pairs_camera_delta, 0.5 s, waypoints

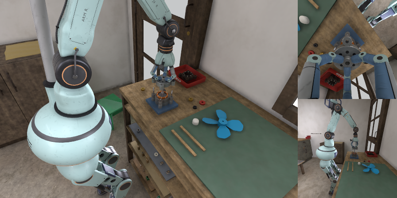R 72 -98 911, -1 77 63, -72 -45 53, 20, tips 0 -18 131, 16 9 131, -16 9 131. Base. Camera 666, 1 -77 -63

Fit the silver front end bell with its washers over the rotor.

position x=+0 y=+20 z=+17 rotation rx=-0.1 ry=+0.1 rz=-0.1 grip=-15 thumb thumb_x=+0 thumb_y=+7 thumb_z=-5 index index_x=-11 index_y=-6 index_z=-8 middle middle_x=+11 middle_y=-6 middle_z=-7 | base forward=+0 left=+0 turn_left=+0.0
